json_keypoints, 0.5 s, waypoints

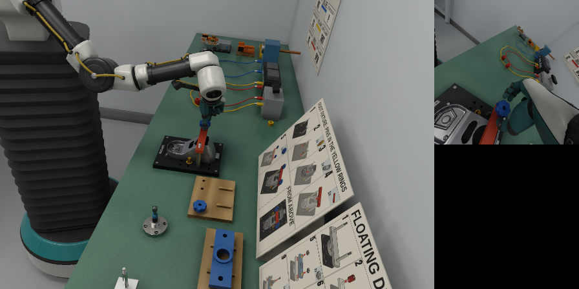R 523 -339 934, 0 0 -100, 34 94 0, 46, tips 15 17 124, 24 77 125, 6 78 126, -10 40 66, -21 39 59. Base. Camera 278 -1220 1511, 26 77 -59, 96 -25 10
{"arm": {"points": [522.6, -339.4, 1053.5, 511.5, -369.9, 933.4, 534.0, -308.2, 933.6], "thumb": [14.8, 16.5, 124.2], "index": [23.8, 76.8, 125.3], "middle": [6.4, 77.7, 125.5], "ring": [-9.9, 40.4, 65.9], "little": [-21.0, 39.5, 59.3]}, "base": [0.0, 0.0, 0.000]}

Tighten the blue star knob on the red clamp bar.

{"arm": {"points": [522.4, -338.5, 1053.6, 504.1, -360.7, 933.7, 540.8, -317.4, 933.5], "thumb": [14.8, 20.1, 124.2], "index": [23.8, 72.3, 125.3], "middle": [6.4, 73.2, 125.5], "ring": [-9.9, 40.3, 65.5], "little": [-21.5, 39.5, 58.7]}, "base": [-0.5, -0.5, 0.000]}
